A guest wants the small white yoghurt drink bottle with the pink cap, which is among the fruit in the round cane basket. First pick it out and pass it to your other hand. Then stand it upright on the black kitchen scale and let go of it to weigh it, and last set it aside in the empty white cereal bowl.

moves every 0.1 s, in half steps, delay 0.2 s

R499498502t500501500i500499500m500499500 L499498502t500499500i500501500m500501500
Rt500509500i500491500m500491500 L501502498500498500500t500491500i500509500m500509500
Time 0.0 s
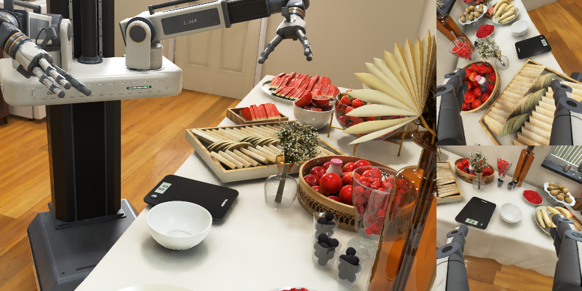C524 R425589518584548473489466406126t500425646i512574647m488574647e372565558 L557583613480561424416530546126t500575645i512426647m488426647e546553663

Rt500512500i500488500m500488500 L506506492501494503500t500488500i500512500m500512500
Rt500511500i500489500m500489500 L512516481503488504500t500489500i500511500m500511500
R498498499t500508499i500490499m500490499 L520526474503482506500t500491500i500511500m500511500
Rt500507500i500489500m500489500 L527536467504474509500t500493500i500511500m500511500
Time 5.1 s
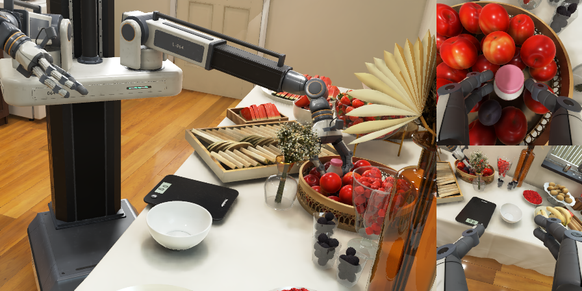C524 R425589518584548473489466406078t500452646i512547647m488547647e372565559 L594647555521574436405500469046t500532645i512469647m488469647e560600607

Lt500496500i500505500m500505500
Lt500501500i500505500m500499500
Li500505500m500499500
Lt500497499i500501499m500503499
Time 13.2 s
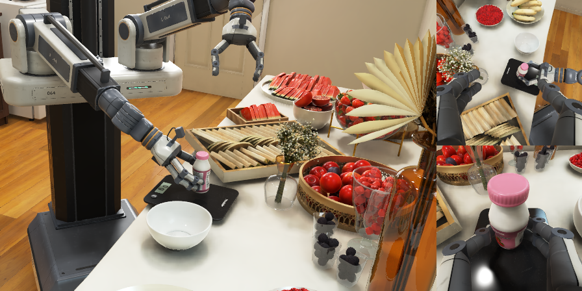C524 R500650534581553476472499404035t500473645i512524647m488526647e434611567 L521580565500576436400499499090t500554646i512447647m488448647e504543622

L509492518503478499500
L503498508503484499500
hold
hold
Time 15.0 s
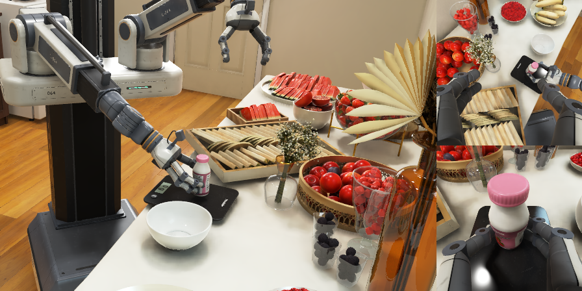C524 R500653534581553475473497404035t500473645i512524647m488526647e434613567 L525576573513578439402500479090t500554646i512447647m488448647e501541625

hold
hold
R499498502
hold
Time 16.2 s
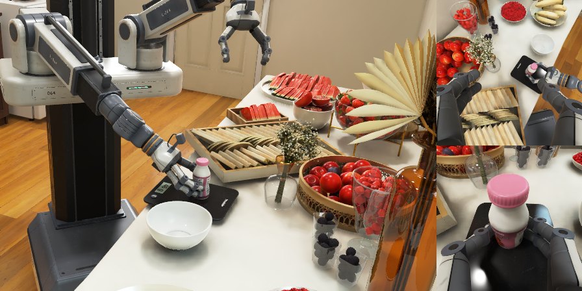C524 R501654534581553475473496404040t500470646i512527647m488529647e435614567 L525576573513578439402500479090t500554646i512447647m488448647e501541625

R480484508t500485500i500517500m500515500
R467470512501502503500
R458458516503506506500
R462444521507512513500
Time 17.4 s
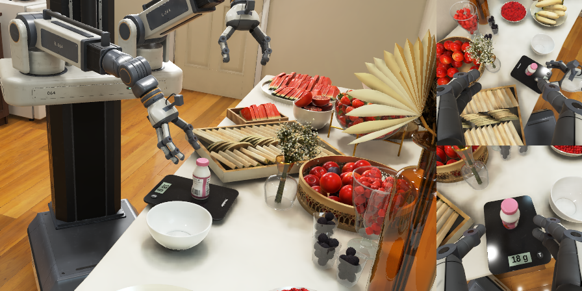C524 R490631541559574467451500413074t500454646i512545647m488545647e436586578 L525576573513578439402500479090t500554646i512447647m488448647e501541625

hold
hold
hold
hold
hold
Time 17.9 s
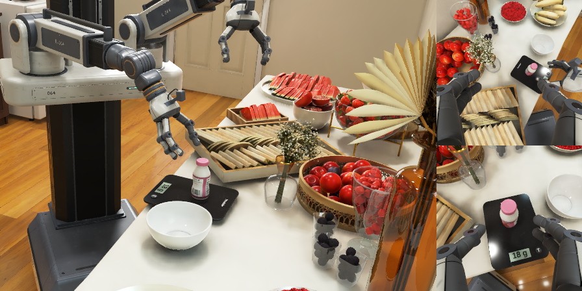C524 R490630541557576467450500414074t500454646i512545647m488545647e437584578 L525576573513578439402500479090t500554646i512447647m488448647e501541625

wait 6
R508508497t500505500i500495500m500496500
R517520493
R529536484m500496500
R536544478t500505500i500495500m500495500
R538546479i500496500
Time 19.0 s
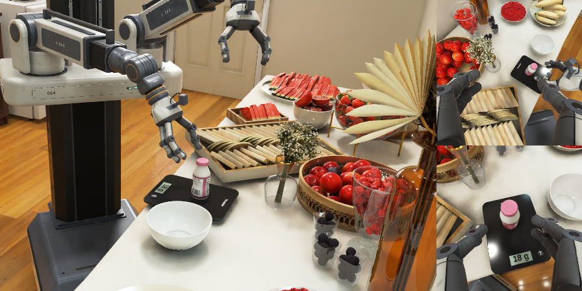C524 R493634539556576467450500414067t500458646i512541647m488542647e440587576 L525576573513578439402500479090t500554646i512447647m488448647e501541625

R532538483t500502500i500498500m500498500
R523530487t500506499i500495499m500495499
R516522491t500502500i500498500m500498500
R509512496t500501500i500499500m500499500
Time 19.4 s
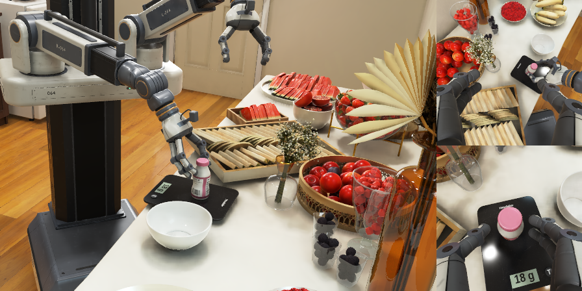C524 R500643536556576467450500414059t500462646i512538647m488538647e446594572 L525576573513578439402500479090t500554646i512447647m488448647e501541625

Rt500498500
Ri500501500
hold
hold
hold
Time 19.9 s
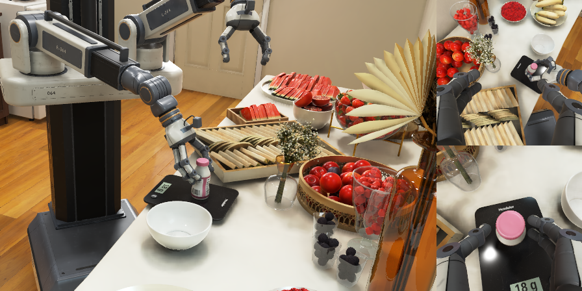C524 R501645535556576467450500414058t500462645i512537647m488537647e448596571 L525576573513578439402500479090t500554646i512447647m488448647e501541625

Rt500504500i500496500m500496500
Rt500505500i500495500m500495500
Rt500505500i500495500m500495500
Rt500505500i500495500m500495500
Rt500505500i500495500m500494500
Rt500505500i500495500m500494500
Rt500505500i500495500m500494500
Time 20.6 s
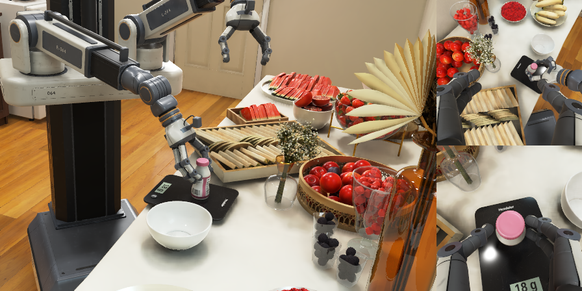C524 R501645535556576467450500414046t500468645i512531647m488531647e448596571 L525576573513578439402500479090t500554646i512447647m488448647e501541625

Rt500499500i500495500m500499500
Rt500499500i500495500
Rt500503500i500499500m500497499
Rt500509498i500498499m500494498
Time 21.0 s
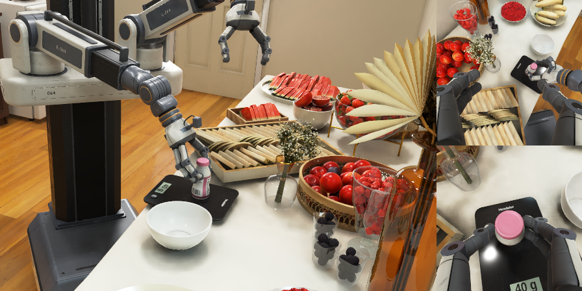C524 R501645535556576467450500414041t500470646i512526647m488529647e448596571 L525576573513578439402500479090t500554646i512447647m488448647e501541625

Rt500511497i500496498m500493498
R497496501
R498486499t500508498i500494498m500492498
R498472495i500494499
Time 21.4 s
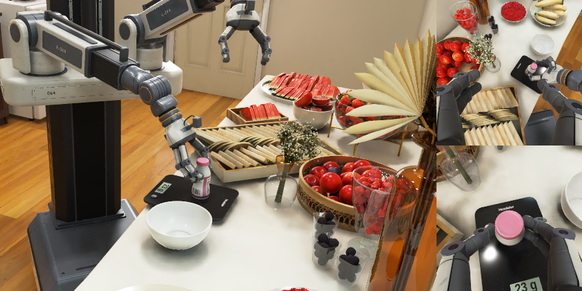C524 R501645535556576467450500414038t500472645i512526646m488528647e448596571 L525576573513578439402500479090t500554646i512447647m488448647e501541625

R497456489500502500500
R493444483
R492428469500504500500
R488422453500506500500
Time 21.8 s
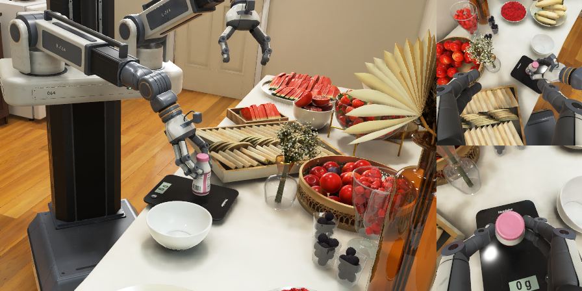C524 R501639533556576466449500414038t500472645i512526646m488528647e448590570 L525576573513578439402500479090t500554646i512447647m488448647e501541625

R484430433500508500500
R478446414500510500500
R477468402500512500500
R475486397500512500500
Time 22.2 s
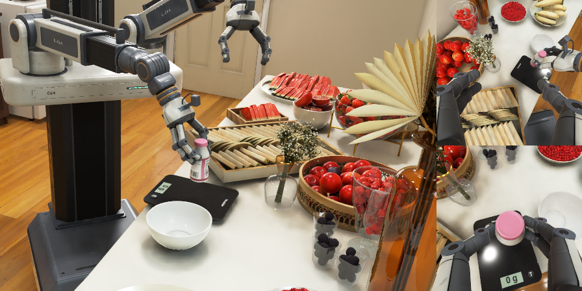C524 R498625522555576464445500416038t500472645i512526646m488528647e447579560 L525576573513578439402500479090t500554646i512447647m488448647e501541625

R475502397498512499500
R476512399498512499500
R479522415500510500500
R484528433500506500500
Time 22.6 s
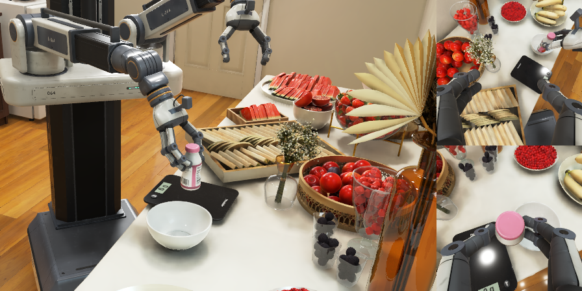C524 R494623501552576460439500421038t500472645i512526646m488528647e446578543 L525576573513578439402500479090t500554646i512447647m488448647e501541625

R487528457498504499500
R491522475
R495510488500502500500
hold
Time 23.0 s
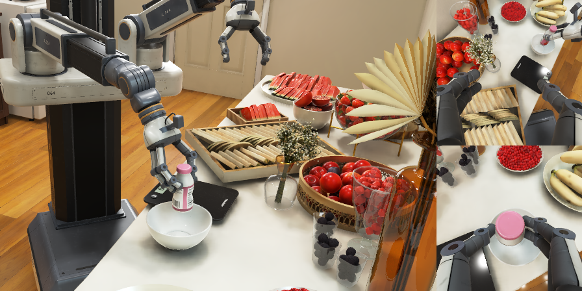C524 R491629488550576458435500424038t500472645i512526646m488528647e445583534 L525576573513578439402500479090t500554646i512447647m488448647e501541625

hold
hold
hold
R499506502
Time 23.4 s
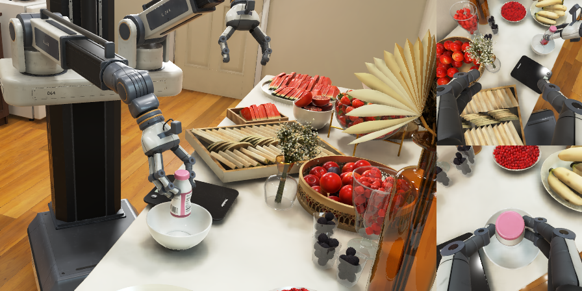C524 R491630487550576458435500424038t500472645i512526646m488528647e445584533 L525576573513578439402500479090t500554646i512447647m488448647e501541625

R499518502
R499536502
R500548500
R500554500
R498550499
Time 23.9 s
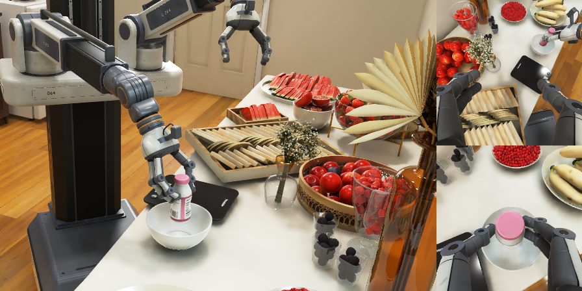C524 R491635487550576458435500424038t500472645i512526646m488528647e445589533 L525576573513578439402500479090t500554646i512447647m488448647e501541625

R497536501
R497524501
R499516502
R499512502
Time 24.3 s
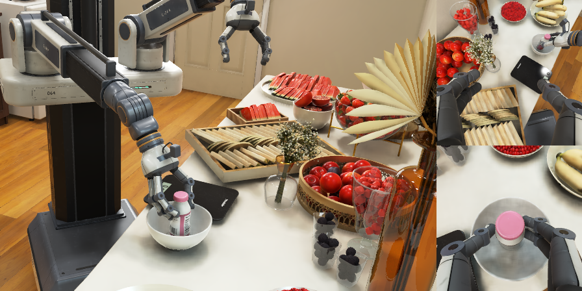C524 R491645487550576458435500424038t500472645i512526646m488528647e445597533 L525576573513578439402500479090t500554646i512447647m488448647e501541625

R499506502
hold
hold
Rt500504499i500497499m500496499
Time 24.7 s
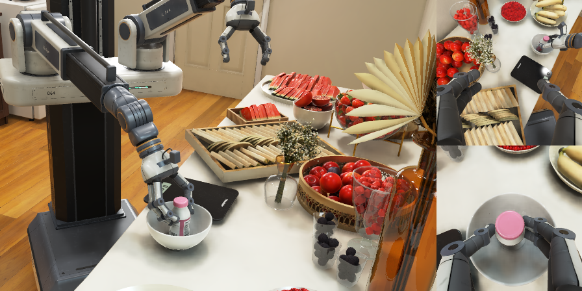C524 R491647487550576457435500424038t500472645i512526646m488528647e446598533 L525576573513578439402500479090t500554646i512447647m488448647e501541625

R497496501t500501500i500500501m500500501
Rt500499500i500502500m500502500
Rt500497500i500503500m500503500
R500498500t500496500i500504500m500504500
R499496502t500492500i500509500m500507500
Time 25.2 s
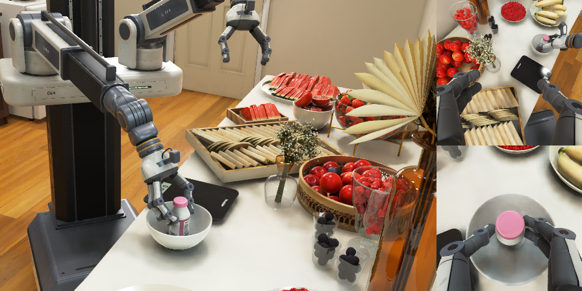C524 R491647487550576458435500424042t500470645i512528647m488530647e445598533 L525576573513578439402500479090t500554646i512447647m488448647e501541625

R495488506t500485500i500516500m500515500
R486476513t500479500i500522500m500521500
R475460521
R468446526
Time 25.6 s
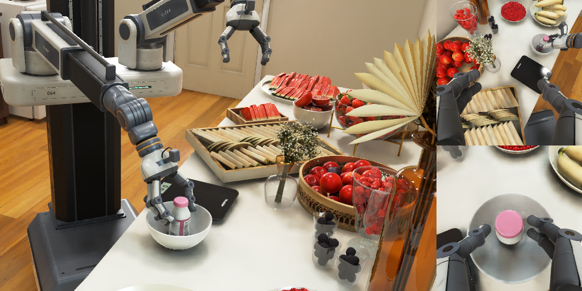C524 R490645488550576458435500424070t500456646i512542647m488543647e444597534 L525576573513578439402500479090t500554646i512447647m488448647e501541625

R463428532
R460412533
R463402532
R468402526
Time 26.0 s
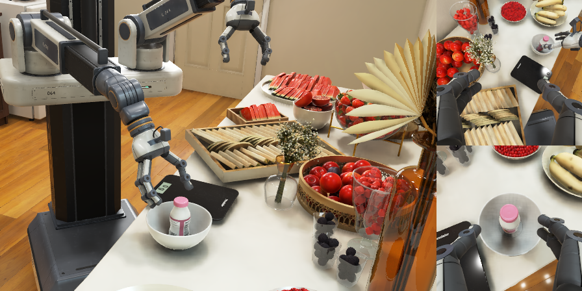C524 R483632494550576457435500424089t500446645i512552647m488553647e438586541 L525576573513578439402500479090t500554646i512447647m488448647e501541625

R473412522
R477424517
R484444514
R490462511
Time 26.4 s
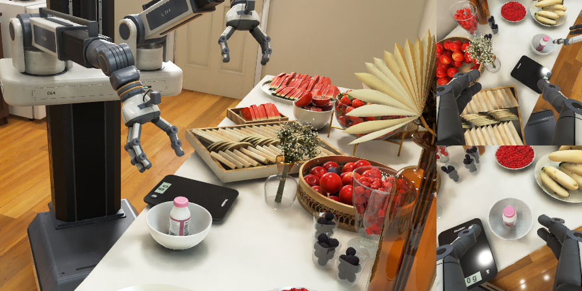C524 R477615498550576457435500424090t500446645i512552647m488553647e432571545 L525576573513578439402500479090t500554646i512447647m488448647e501541625

R495480506
hold
hold
hold
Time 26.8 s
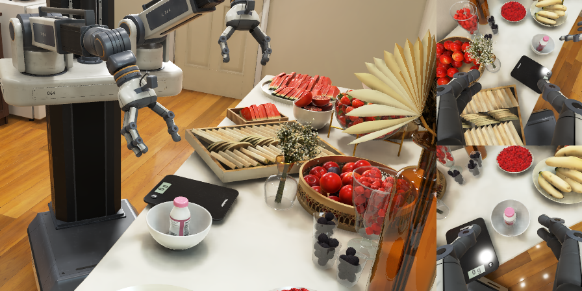C524 R476610500550576458435500424090t500446645i512552647m488553647e431567546 L525576573513578439402500479090t500554646i512447647m488448647e501541625

hold
hold
hold
hold
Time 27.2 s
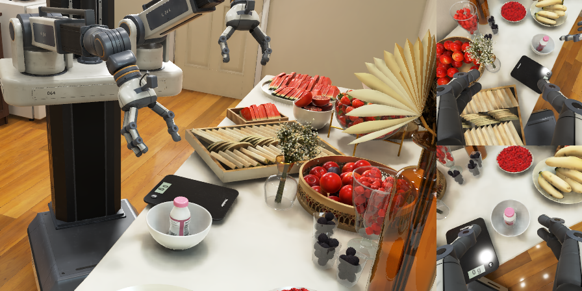C524 R476610500550576458435500424090t500446645i512552647m488553647e431567546 L525576573513578439402500479090t500554646i512447647m488448647e501541625

hold
hold
hold
hold
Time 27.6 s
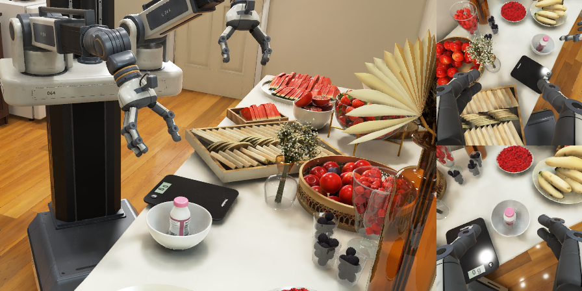C524 R476610500550576458435500424090t500446645i512552647m488553647e431567546 L525576573513578439402500479090t500554646i512447647m488448647e501541625

done
